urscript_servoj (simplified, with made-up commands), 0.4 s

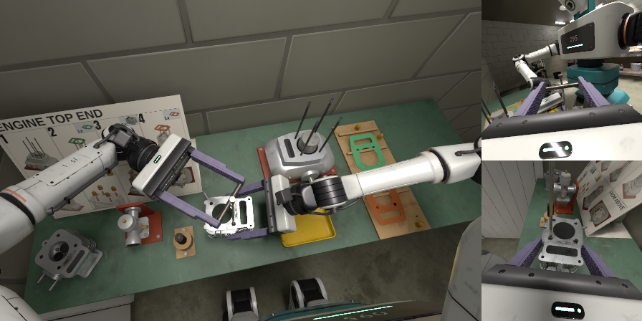R joints 80 26 -110 113 -122 20 17, 358 130 64, 6 79 -60, 100 -8 0, 98. L joints 98 52 -122 87 5 94 64, 341 138 265, -59 -80 1, -80 59 0, 83. Torso joints 331. Base. Camera 204 136 708, 44 -7 -90, -14 -99 1
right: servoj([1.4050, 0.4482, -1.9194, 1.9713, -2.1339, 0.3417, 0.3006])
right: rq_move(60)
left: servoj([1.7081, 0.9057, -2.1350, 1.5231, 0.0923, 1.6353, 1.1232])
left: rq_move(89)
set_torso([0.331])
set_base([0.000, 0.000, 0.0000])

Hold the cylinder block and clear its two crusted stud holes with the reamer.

right: servoj([1.4044, 0.4534, -1.9172, 1.9764, -2.1366, 0.3404, 0.3017])
right: rq_move(80)
left: servoj([1.6970, 0.9035, -2.1353, 1.5200, 0.0880, 1.6346, 1.1139])
left: rq_move(94)
set_base([0.000, 0.000, -0.0001])
